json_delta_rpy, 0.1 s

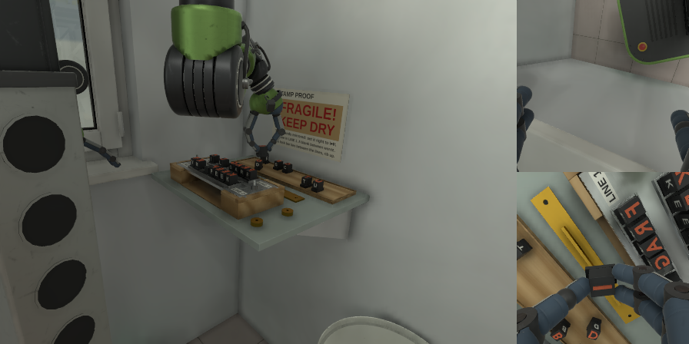R 420 -168 127, -3 3 -100, -59 80 4, 20, tips 0 -19 145, 12 17 147, -12 17 146. L 153 193 52, 32 -11 -94, -88 32 -34, 126, tips 0 75 145, 12 -74 147, -12 -74 147. Base. Camera -312 -472 309, 87 37 -31, 41 -91 4

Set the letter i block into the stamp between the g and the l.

{"right": {"position": {"x": -7.6, "y": 19.1, "z": -0.5}, "rotation": {"roll": 0.2, "pitch": -0.2, "yaw": 6.6}, "grip": 0.04}}
